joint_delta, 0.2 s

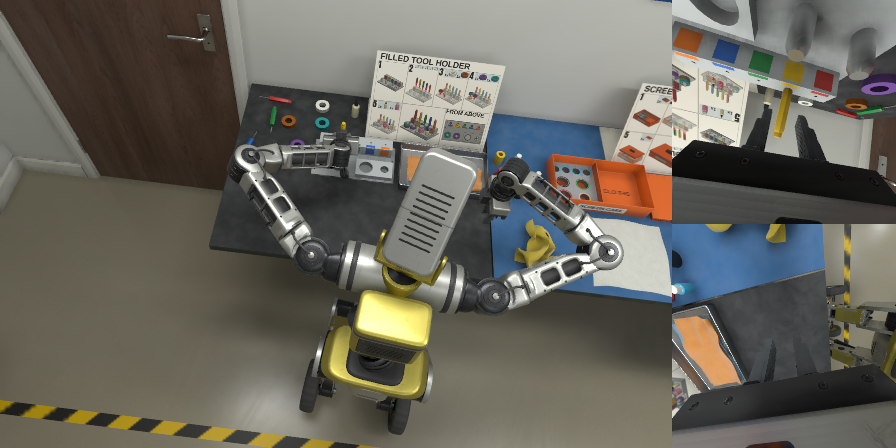R joints 110 59 -84 123 111 -103 -30, 337 -221 182, 0 0 -100, -99 -11 0, 25. L joints 113 52 -124 115 -144 58 -85, 568 249 110, 82 10 -57, -14 99 -4, 34. Torso joints 305. Base. Camera -487 112 1387, 49 6 -87, 22 -97 6

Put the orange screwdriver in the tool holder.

L515511501517517510551498 B500500500
